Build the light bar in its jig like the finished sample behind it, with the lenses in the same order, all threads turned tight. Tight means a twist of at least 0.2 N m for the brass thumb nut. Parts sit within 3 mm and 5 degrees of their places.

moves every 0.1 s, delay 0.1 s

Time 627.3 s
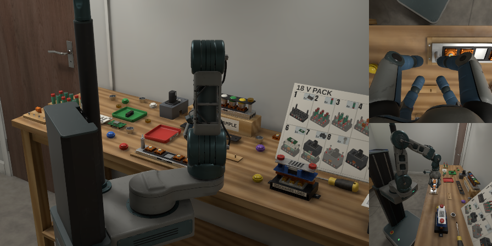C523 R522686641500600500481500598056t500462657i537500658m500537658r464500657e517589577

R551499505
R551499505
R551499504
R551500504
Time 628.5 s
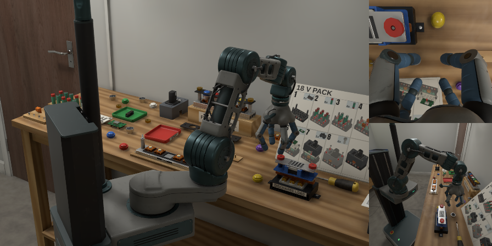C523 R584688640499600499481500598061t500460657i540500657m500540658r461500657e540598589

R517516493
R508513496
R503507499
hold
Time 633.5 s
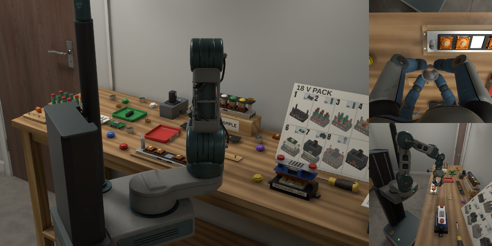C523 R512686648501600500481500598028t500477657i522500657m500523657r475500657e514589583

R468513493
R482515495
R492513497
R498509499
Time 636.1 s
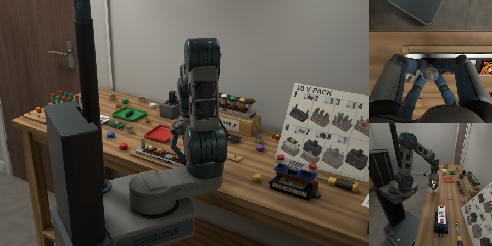C523 R503700646500600500481500598028t500476657i522500657m500523657r475500657e512590590

Rt500498500i502500500m500502500r498500500
Rt500496500i504500500m500504500r496500500
Rt500496500i504500500m500504500r496500500
Rt500497500m500503500
Rt500498500i504500500m500503500r499500500
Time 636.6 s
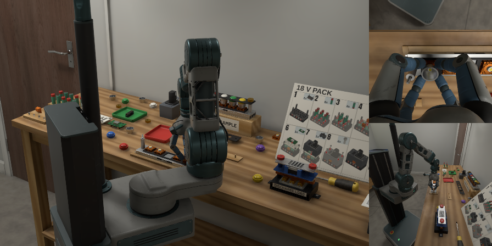C523 R503700646500600500481500598038t500471657i527500658m500528658r470500657e512590590

hold
Rt500499500
Rr499500500
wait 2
R500493500
R500484500t500494500i506500500m500506500r494500500
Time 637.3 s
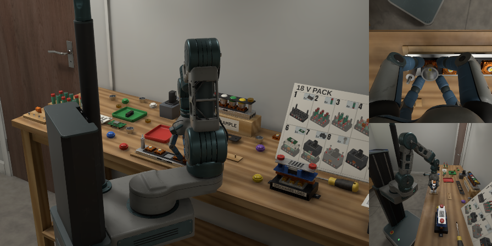C523 R503700646500600500481500598040t500470657i530500657m500530657r470500657e512590590

R503474503500502500500t500490500i510500500m500510500r491500500
R509469507500504500500r491500500
R522471517500507500500
R535478527500509500500
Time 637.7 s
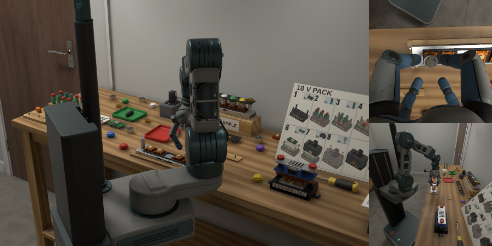C523 R506688648500600500485500599058t500461657i538500658m500538658r462500657e513589585

R543487532499510500500
R545493534500511499500
R545496534500511499500
R545498534500511499500
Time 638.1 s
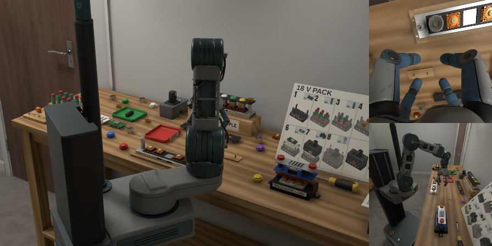C523 R524683662500600500500500600060t500460657i540500658m500540658r460500657e516591593

R545499535501510499500
R545500535501510499500
R545501535501511500500
R545502535501511500500
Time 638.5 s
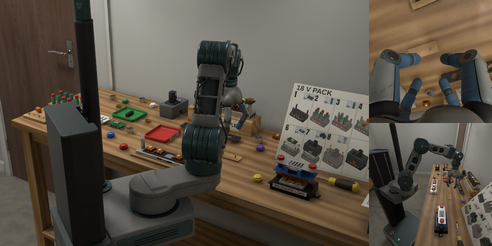C523 R543682676500600499516501599060t500460657i540500658m500540658r460500657e523597608

R545504535501510499500
R544507534501510499500
R543513534501511499500
R540518533500511499500
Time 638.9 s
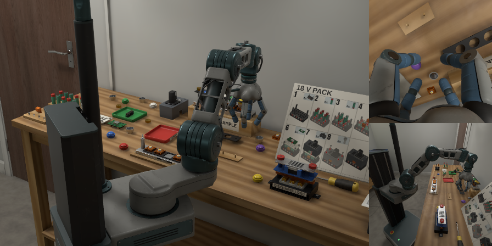C523 R562684691499600499531501595060t500460657i540500658m500540658r460500657e531608624

R531524526500509499500
R521528518501507499500
R512524510501506499500
R505517505501504499500
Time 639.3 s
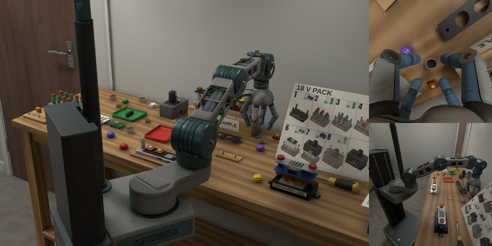C523 R574695700499600499543501590060t500460657i540500658m500540658r460500657e538626638

R501509503
hold
hold
R501504500
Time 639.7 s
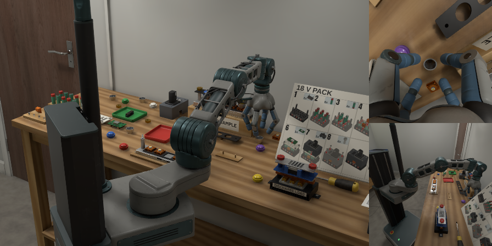C523 R575698701500600500545500589060t500460657i540500658m500540658r460500657e538629639

R501509500t500505500i495500500m500495500r505500500
R501514500
R501517500t500505500i495500500m500495500r505500500
R501517499t500501500
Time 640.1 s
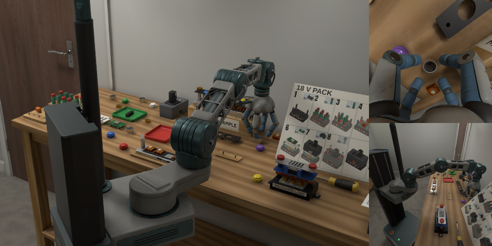C523 R575703701500600500545500589051t500465657i535500658m500535657r464500657e539630640

R500515499t500504499i493500498m500493498r507500498
R500511500t500502499i497500499m500497499r503500499
R500507500t500505499i492500498m500492498r508500498
R500503500t500501500i499500500m500499500r501500500
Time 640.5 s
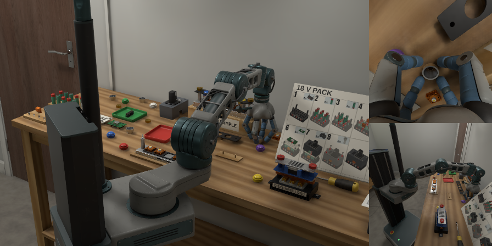C523 R576708701500600500545500589044t500468657i531500656m500531656r469500656e539632640

Rt500503499i495500498m500495498r505500498
Rt500498501i504500501m500504501r496500501
Rt500502501i499500502m500499502r501500502
R500500500
Rt500504500
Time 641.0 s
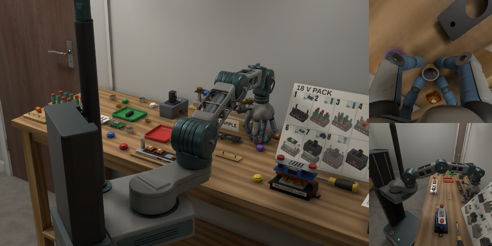C523 R576709701500600500545500589041t500469657i530500657m500530657r470500657e539632640

Rt500505500i495500500m500495500r505500500
Rt500505500i494500500m500494500r506500500
Ri494500500m500494500r506500500
Rt500505500i494500500m500494500r505500500
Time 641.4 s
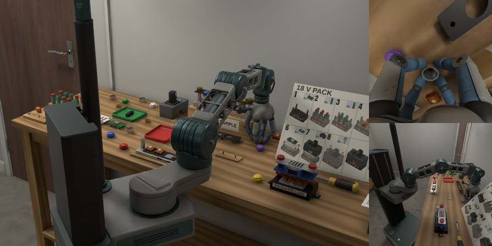C523 R576709701500600500545500589031t500475658i525500658m500525658r475500658e539632640

Rt500503499i495500498m500495498r505500498
Rt500506497i490500495m500490495r510500495
Rt500509495i485500492m500485492r515500492
Rt500508496i486500493m500486493r514500493
hold
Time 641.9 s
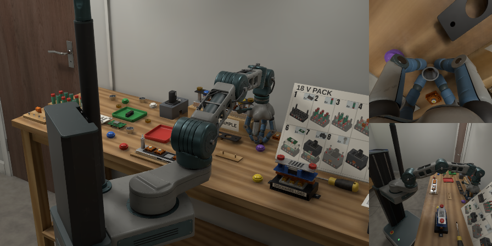C523 R576709701500600500545500589028t500476657i523500658m500523658r476500658e539632640

hold
R499492500
R498483500500498500500
R493474498500496500500
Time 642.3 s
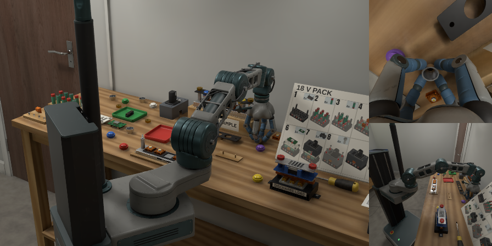C523 R575707701500600500545500589028t500476657i523500658m500523658r476500657e539631640

R487469495500495500500e494479489
R473468489500493500500e489468481
R461471485500491500500
R452478482500491500500
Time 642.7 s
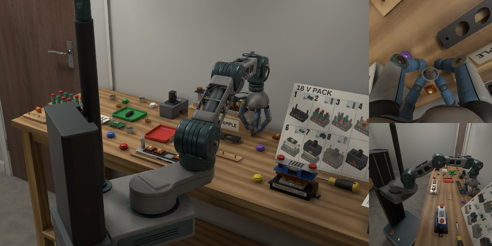C523 R567694698500600500536500593028t500476657i523500658m500523657r476500657e536622635

R449486481499491501500
R448493481499491501500
R447496481500491501500
R446498480500491501500
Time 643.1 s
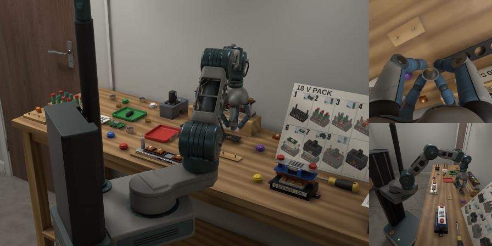C523 R545689690501600500524500597028t500476657i523500658m500523657r476500657e526607624

R447499480499491501500
R448500481499491500500
R447500481499491500500
R446500481499491501500
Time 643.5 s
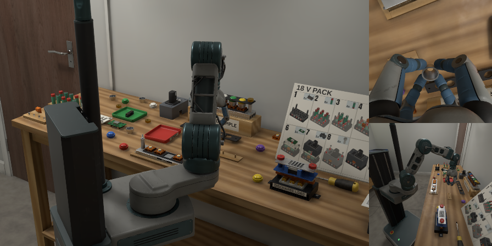C523 R523688682501600500510500599028t500476657i523500658m500523657r476500657e517599615

R447500481500491501500
R448501481500491501500
R447502480499491501500
R447505481499491500500
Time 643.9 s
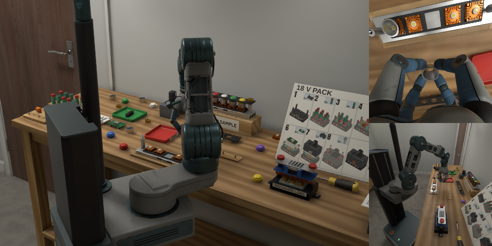C523 R500689673500600500497500600028t500476657i523500658m500523657r476500657e509594608

R450507482500491500500
R458509484500492501500
R467511488499494501500
R479512493499496501500
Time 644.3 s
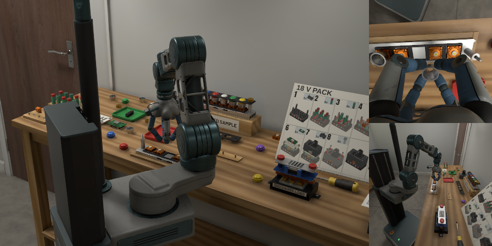C523 R480692666500600500485500599028t500476657i523500658m500523657r476500657e502593606

R489511496500497500500
R496508497
R499505499
hold
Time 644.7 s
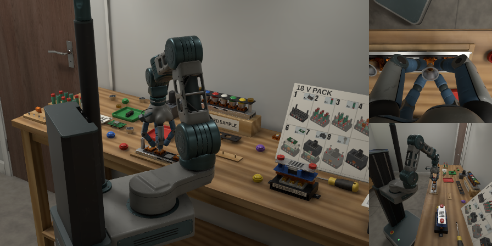C523 R476696665501600500482500598028t500476657i523500658m500523657r476500657e499593608

hold
hold
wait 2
R501501500
R501502500e502504500
